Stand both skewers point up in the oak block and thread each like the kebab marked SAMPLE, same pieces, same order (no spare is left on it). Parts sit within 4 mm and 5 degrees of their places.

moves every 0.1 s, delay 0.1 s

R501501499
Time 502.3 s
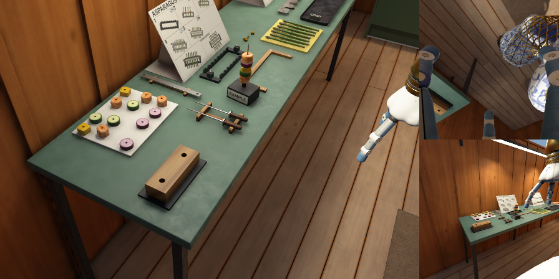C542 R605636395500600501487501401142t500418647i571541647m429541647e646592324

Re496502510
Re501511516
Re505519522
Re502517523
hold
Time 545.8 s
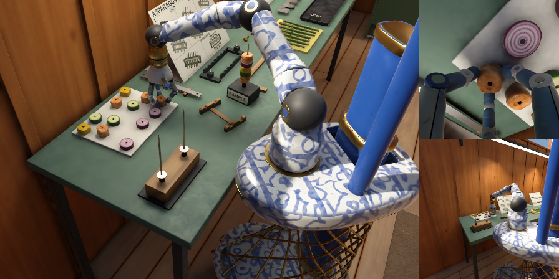C542 R466709532500600500401500517032t500477647i522514646m480511646e540620515

Rt500507497i491494496m507496497
hold
R500497500
R500491500
R500481499
R501469497
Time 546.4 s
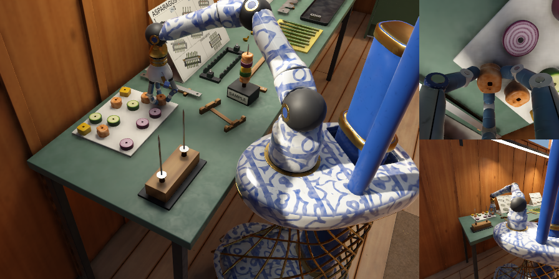C542 R465707532500600500401500517033t500476646i522513646m480511646e540619515

R501461489500498500500
R503459477500495500500
R503462466500493500500t500509497i490493496m510495496
R504468458500491500500t500510496i489492495m511494495
R505472454499491500500i488491495
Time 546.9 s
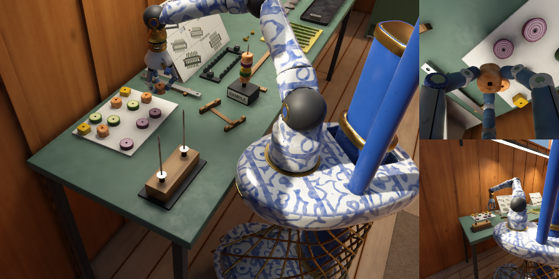C542 R466687521500600501400499509032t500476646i522513646m480512646e544607510

R505474453499491499500
R505474453499490499500
R504473452499490499500
R505473452499490499500
R504473452499490500500
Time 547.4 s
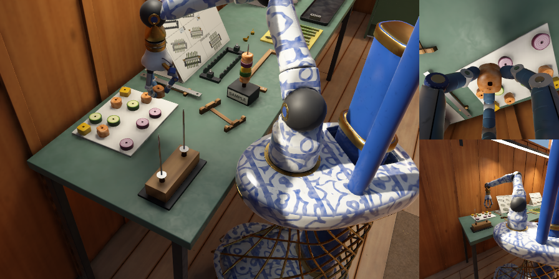C542 R468673496500600501400500492032t500477646i522513646m480511646e547595503

R504474453499490500500
R505473453499491499500
R504473452499491499500
R504474452499490500500
R504475452499490500500
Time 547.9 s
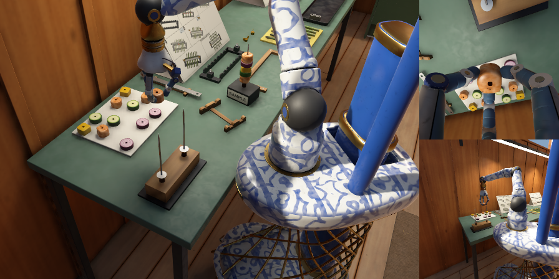C542 R470659471500600501403500474032t500477646i522513646m480511646e547586494

R505475452499490499500
R504476450499490499500e490493485
R504478450499490500500e488494485
R504482453499491500500e488494483
R504485456500492500500e488494483
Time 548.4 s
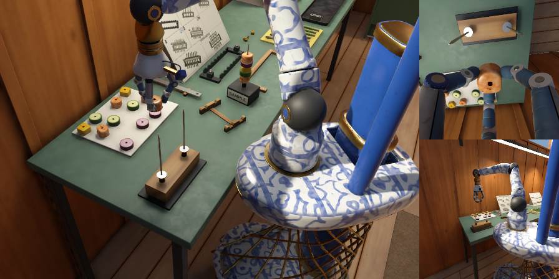C542 R471647445500600501410500457032t500477646i522513646m480511646e543581485

R503490464500493500500e489496486
R503494476499495500500t500507497i491494496m507495497
R502497488
R500499495t500507498
Rm507496497
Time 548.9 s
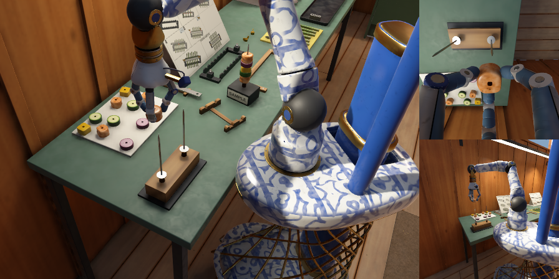C542 R473643431500600500414500450032t500476646i522513646m480511646e539579478

hold
hold
R501505500
R503511498
R504519496
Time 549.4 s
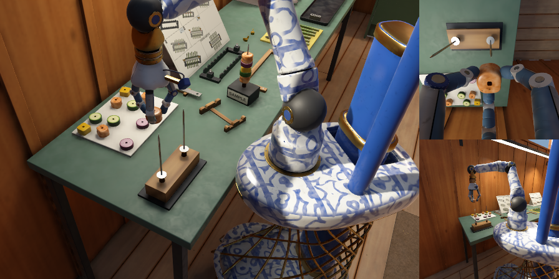C542 R473645431500600500414500450033t500476647i522513646m480511646e538579478

R505524495
R503524497
R502521499t500509496i490493495m509495496
R501521500t500510496i489492495m510494496
R501528500t500511496m511494496
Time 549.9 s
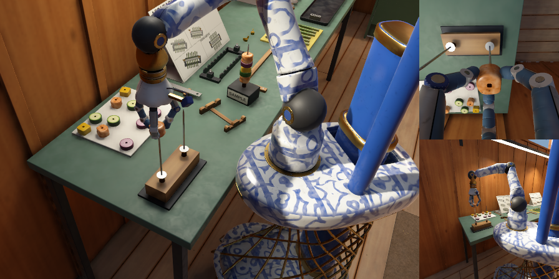C542 R474656429500600500414500450032t500476646i522513646m480511646e537580479

R500537500i489491495
R500542500i491494496m509496496e484512505
R501541500500499500500t500504499i495498499m505497498e483512505
R501537500i496499500m504498499
R501527500t500503500
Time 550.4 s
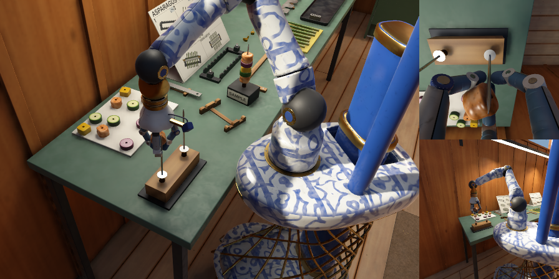C542 R474676429500600500414501449007t500487643i510506641m491505641e530584481

R501517500t500501500i499499500m501500500
Rt500500501i502499501m498501502
R500502500t500498502i503500502m497502503
Rt500497502i504501503m496502503
Rt500495501i504503502m495503502
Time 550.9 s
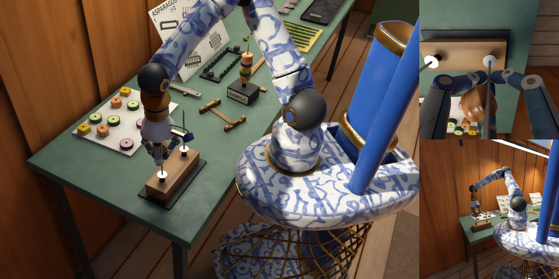C542 R474682429500600500414500449008t500487644i511505643m490506644e527586481

R500499500t500495501i503503502
R500496500i503502501m496502501
R500493500
R500490500t500499501i502501501m498501501
R500489500
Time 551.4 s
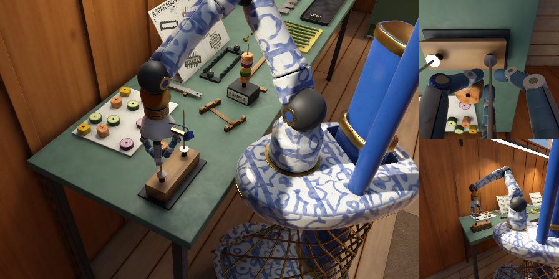C542 R474680429500600500414500449019t500482646i515508645m485509645e528586481

R500490500t500498501i502502501m498501501
R500491500i502501501
hold
hold
hold
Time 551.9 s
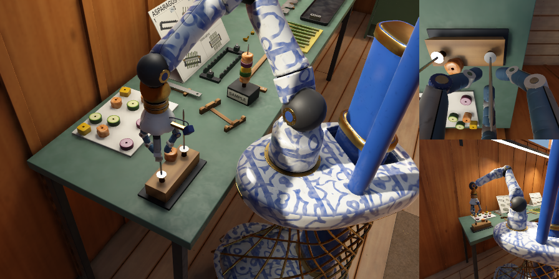C542 R474676429500600500414500449023t500480647i517510647m483510646e530584481

R500494500t500496500i503502500m496502500
R500487500t500491500i508505500m491505500
R500475500t500487500i511507500m488507500
R499464500
R499455501500501500500
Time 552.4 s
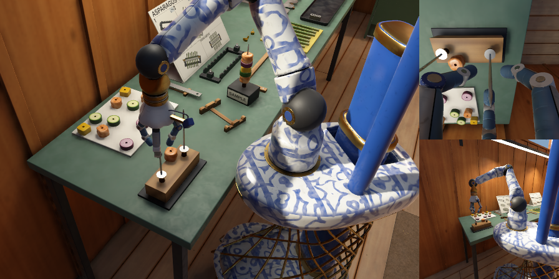C542 R474669429500600500414500449043t500470647i525515647m475515646e532583480

R499452502501503499500
R498463506501509498500
R496479509502515497500
R495491512502518497500e499497494
R496496512503518497500
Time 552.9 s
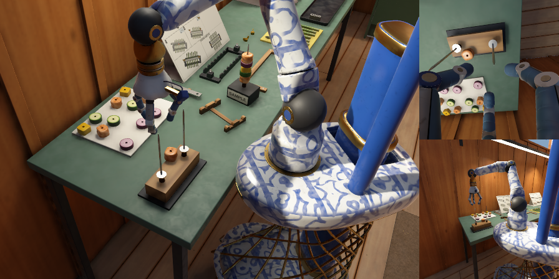C542 R473651432503600501407503463051t500466647i529517647m471517646e539578477

R497500513503518497500
R496501512502518497500
R496501512502518497500
R496501512503518497500
R496502512503518497500
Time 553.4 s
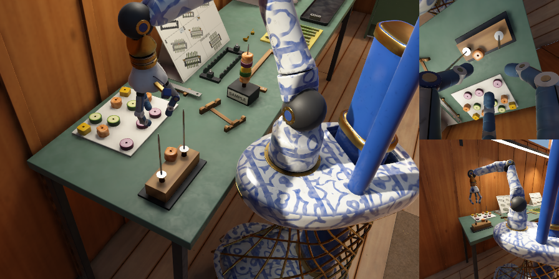C542 R472651439509600503401509495051t500466647i529517647m471517646e537577474

R496502512502518497500
R497502513502518497500
R497503512502518497500
R496504511503518497500
R496505512503518497500
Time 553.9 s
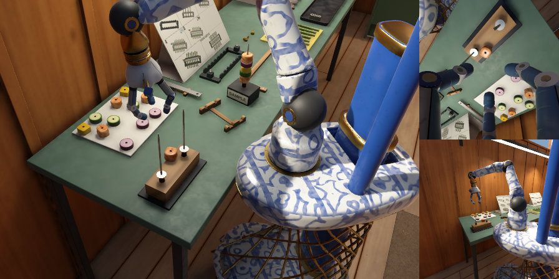C542 R470652445517599503405515529051t500466647i529517647m471517646e535578473

R497506511502518498500
R498507511502518498500
R498510511502518497500
R499514510502518497500
R502524508502517497500
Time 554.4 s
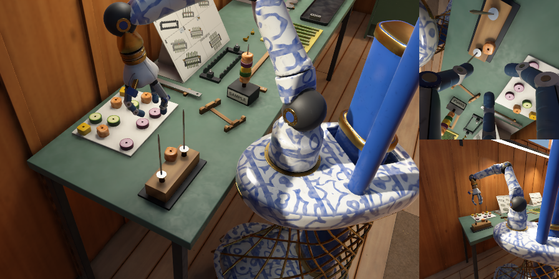C542 R469657451523597500421519559051t500466647i529517647m471517646e532580474

R505535506502515498500
R507544503502511499500
R510548500501508499500
R511546499
R511540499e493507504
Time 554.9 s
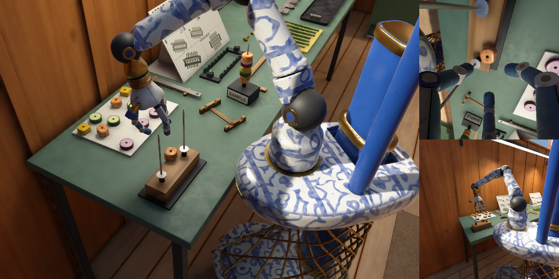C542 R473678453526596497437520575051t500466647i529517647m471517646e527584478

R508528499
R505516499
R502507500
R501502500
hold
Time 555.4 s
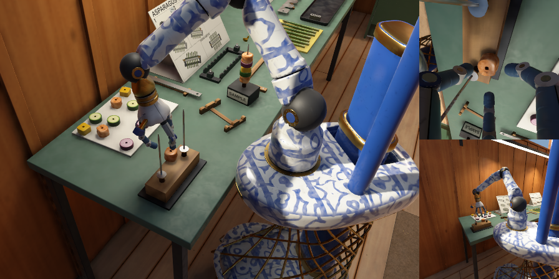C542 R476689452526597497437519575051t500466647i529517647m471517646e525587479

hold
R502505500
R504511500
R506518500
R507522500t500503500i497498500m502499500
R506520500t500509500i493495500m507496500
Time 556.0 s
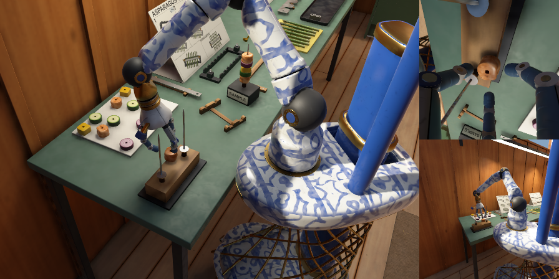C542 R477693452526597497437519575051t500466647i529517647m471517646e524588480

R505515499t500512500i490494500m510494500
R503508500t500508500i494496500m510494500
R501502500t500503498i496498498m503498498
Rt500505497i492495496m506497497
Rt500509496i488493494m510495495
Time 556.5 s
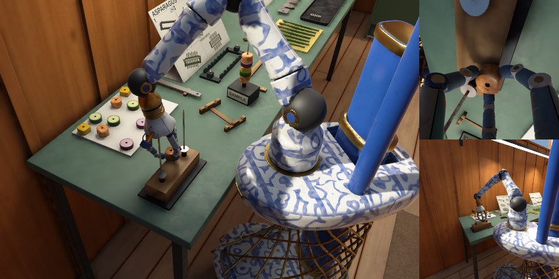C542 R479699452526597497437519575036t500474647i523513647m478513647e522590482

Rt500506498i492495497m506497497
Rt500505498
hold
hold
R499495500
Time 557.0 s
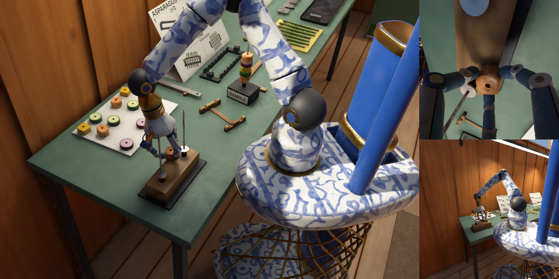C542 R479700452526597497437519575034t500475646i522513646m478513646e522590482

R498490500
R497485501501501500500
R495480501
R492470500500500500500
R489461500500499500500
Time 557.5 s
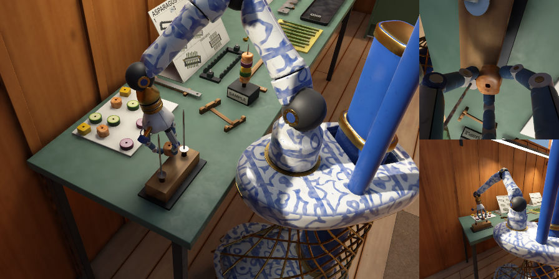C542 R478694452526597498437518576034t500475646i522513646m478513645e524588480

R487454499500496500500
R488450497500492499500t500506498i491494496m508496497
R491455495500487499500t500507497i490493495m509495497
R495463493500483499500t500508497i489493495e504492488
R498471492500481499500
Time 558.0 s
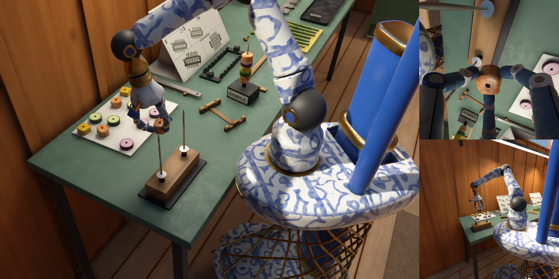C542 R472670451525597500429519568034t500475646i522512646m478513645e528583476

R499475491500480499500m509495496
R500478492500480500500
R500480491500481500500
R501482490500481499500t500506498i491494496m507496497
R501483490500481499500t500505498i492495496m506497498
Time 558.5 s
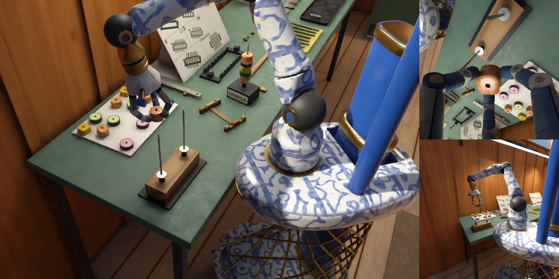C542 R472657447524597509410518539034t500476646i522512646m478512645e530580472

R501485490501481500500i493495497m505498498
R502486488500481500500
R502487487500481499500
R502487487500482499500
R502489486500482500500
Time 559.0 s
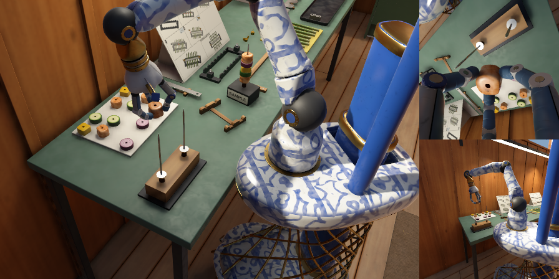C542 R472649442520597517402519505034t500475646i522512646m478513646e530578470

R502490484500481500500
R502492484500481500500
R502493483500481499500
R503495484500483499500
R502496485500485500500
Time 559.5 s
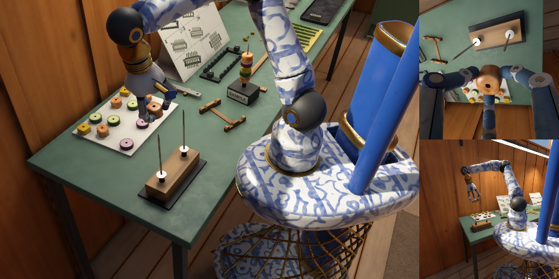C542 R473644434513596523406519472034t500475646i522512646m478513645e530578467

R502498489500489500500
R501499493500494500500
R500500497500497500500
hold
hold
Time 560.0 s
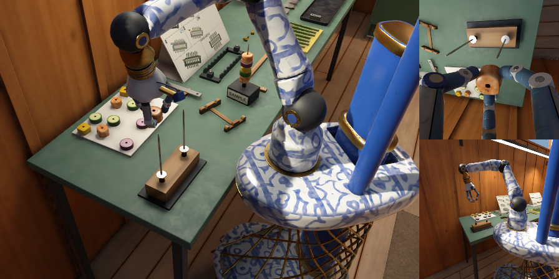C542 R473643429509596525412520456034t500475646i522512646m478513645e529578466

hold
hold
hold
R501499499
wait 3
R501506501
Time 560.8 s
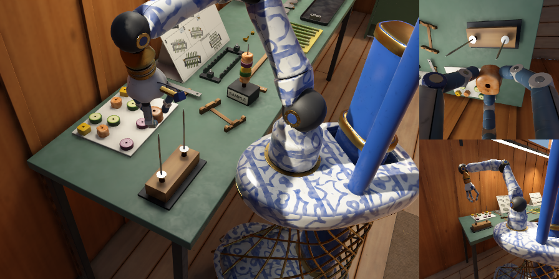C542 R474643428509596525412520456034t500475646i522512646m478513645e529578466

R503512501
R503519500
R503524500
R502523500m506496498
R501519500t500506498i491493495m507495497
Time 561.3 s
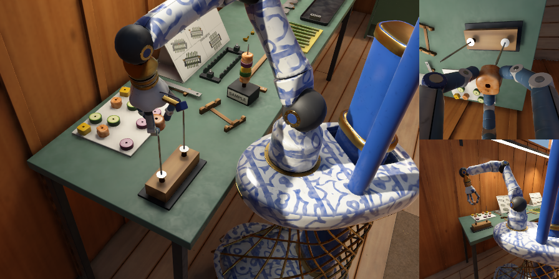C542 R475651429509596525412520456034t500475646i522512646m478513645e528579467

R501520500t500507498i489493495m509495497
R501525500t500506498i491494496m507496497
R500534500t500505498i493495497m506497498
R500541500t500506498i491494496m507496497
R501543500t500507498i490493496m509496497
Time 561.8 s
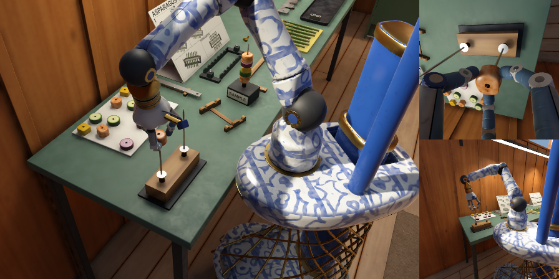C542 R475664429509596525412520456034t500475646i521512646m478512645e524582468

R501539500t500508497i489493495
R500529500
R500518500m509495497
R500508500
R501503500t500506498i491494496m507496497
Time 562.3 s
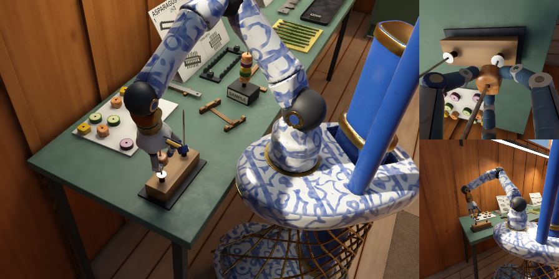C542 R475682428509596525412520456034t500475646i522512646m478512646e516588469

Rt500504499i493495497m505497498
R500499500
hold
Rt500505498
Rt500503499i497497499m503499499
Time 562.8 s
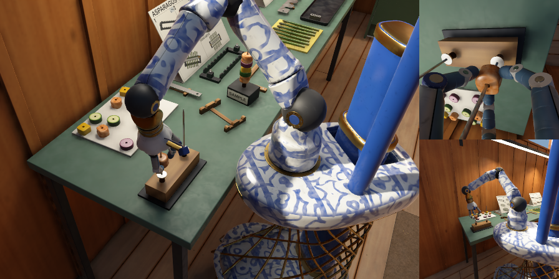C542 R475683428509596525412519456034t500475646i522512646m478512646e516588469

R500499500t500501500i499500500m501500500
R500498500t500499500i501501500m499500500
Rt500498500i501501500m498501500
R500495500t500497500i502501500m498501500
R500490500t500497500i502501500m498501500
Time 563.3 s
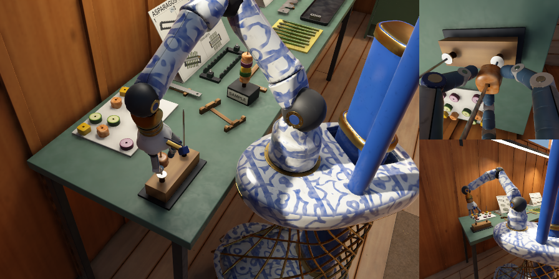C542 R475682428509596525412519456038t500473646i524513646m476513646e516588469

R500480500t500494500i505503500m495503500
R500468500
R500457500
R499450501i502501500
R497450504500501500500i501501500m499501500
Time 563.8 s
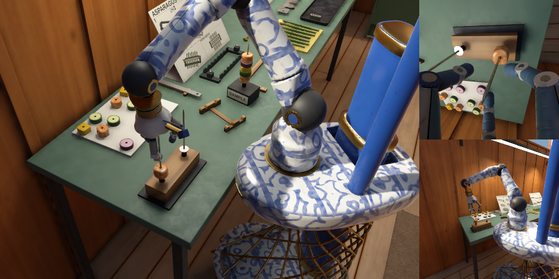C542 R475667428508597525412519456050t500467646i528516646m471516646e522583469

R493454510500503500500
R485467521499507501500
R476484534498511502500
R470497544498513502500
R468501546498514502500
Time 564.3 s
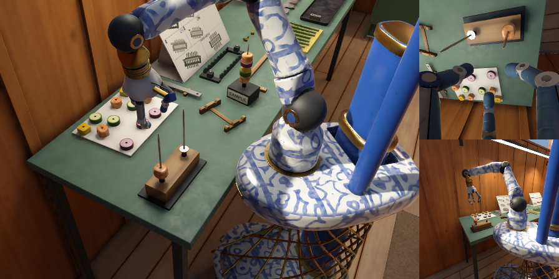C542 R468650439509597521407516466051t500466646i529517647m471517646e529579470

R469504546498515503500
R469509545498515504500
R470515544498515504500
R471521543498515504500
R472526541498515504500
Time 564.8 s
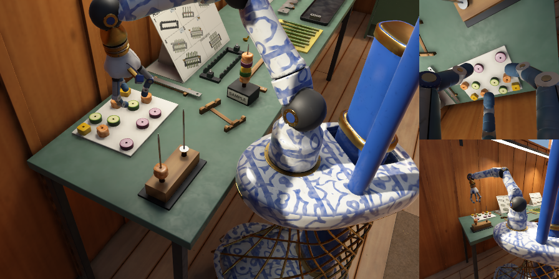C542 R452654463509599513401511492051t500466646i529517647m471517646e524587479

R474530538498515504500
R475534535498515504500
R476537534498515504500
R478540533498514504500
R478541532498514504500
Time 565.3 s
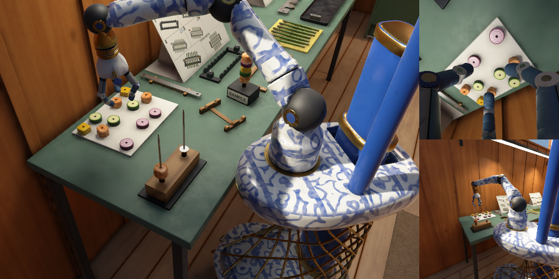C542 R440671483507600506402506519051t500466646i529517647m471517646e516600487

R479541531498514504500
R479542530498514504500
R480540529498513504500
R481536526499512504500
R485529521499510503500
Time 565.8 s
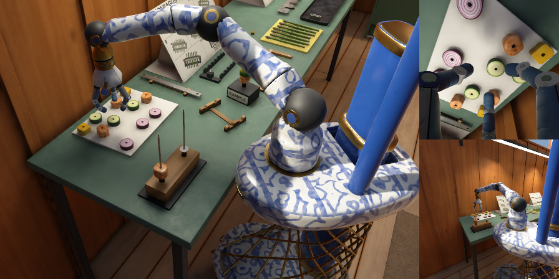C542 R430692499503600500409502542051t500466646i529517647m471517646e509617492

R490520514500507502500
R494511507500504502500
R497504503
hold
R500500500
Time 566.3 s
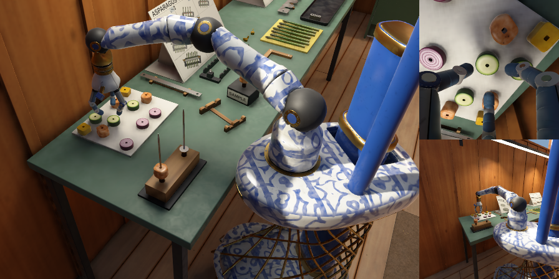C542 R426700504500600499414500550051t500466646i529517647m471517646e505625493

hold
R501502499
R501507498
R502514498
R502522497
R502524498t500505500i496497500m504498500
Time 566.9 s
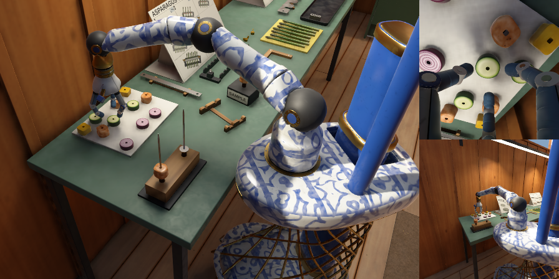C542 R426703504500600500414500550051t500466646i529517647m471517646e505626493

R501519499m509495500
R501511500t500505500
R500504500501500500500t500505500i496498500m504498500
Rt500501500i498500500m501500500
Rt500504499i493497498m505497498
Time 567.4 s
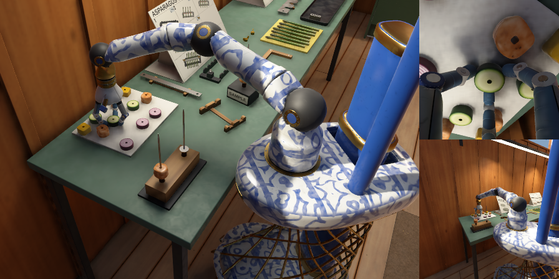C542 R427711503500600500414500550041t500471647i526515647m477513647e505629494

Rt500508497i489494496m510494496
Rt500510496i487492494m513493494
Ri488493495m512494495
R500497500
R500491500
R500480499
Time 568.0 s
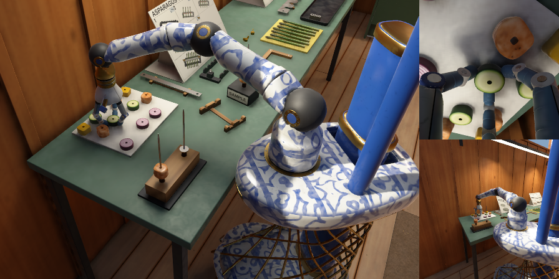C542 R427710503500600500414500550038t500473646i524514646m477513646e505629494

R501468498500499500500
R506461492500498500500
R513458483500496500500e514465499
R519460473499494499500
R524464467499493499500
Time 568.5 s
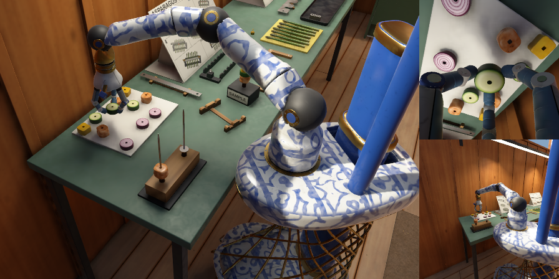C542 R430692498499600501412499547038t500473646i524514646m477513646e509618494

R526469464499492499500
R527469463499492499500
R526469462499492499500
R526470463499492499500
R526470462499492499500
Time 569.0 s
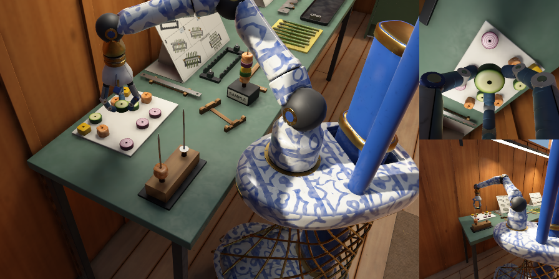C542 R443676479499600501406499533038t500473646i524514646m477513646e521600492

R526469463499492499500
R526469463499491499500
R526470462499491499500
R526471462499492499500
R526471461499492499500
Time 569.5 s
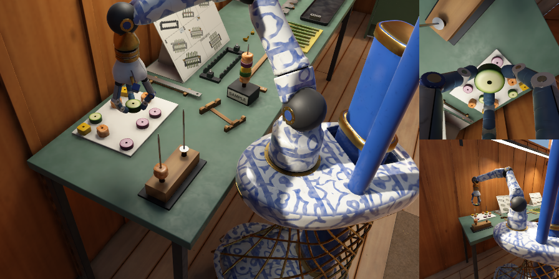C542 R456660459499600501402499519038t500473646i524514646m477513646e531586485

R527473461499491499500
R528475460499491499500
R527478461500492499500
R524483464500493499500
R520488471499494499500
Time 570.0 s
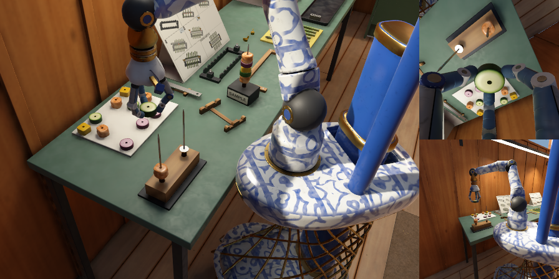C542 R469647438499600501400499504038t500473646i524514646m477513646e540577476

R514493480499496499500
R508497489
hold
hold
R500499500499499500500
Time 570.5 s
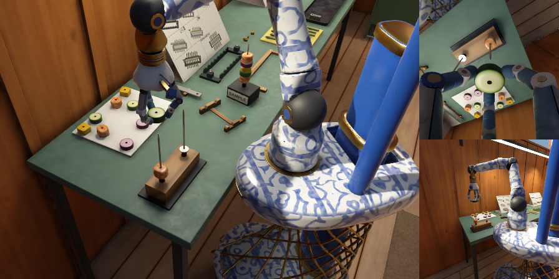C542 R474645430500600501400500499038t500473646i524514646m477513646e543574473

hold
R500500500
R500503499
R500508498
R501514497
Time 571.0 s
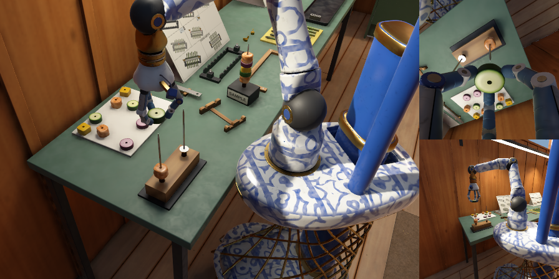C542 R474645430500600500400500498038t500473646i524514646m477513646e543574473

R501521496
R501523497
R501520498
R501519500
R501520500
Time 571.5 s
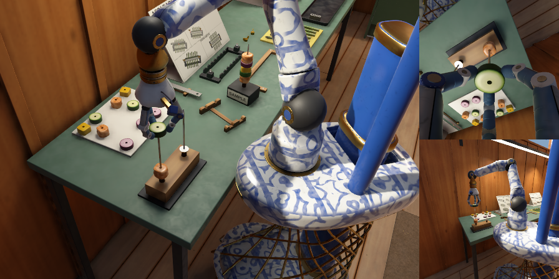C542 R475656429500600500400500498038t500473646i524514646m477513646e540575473

R500526500
R500535500
R500540500
R501539500
R501532500
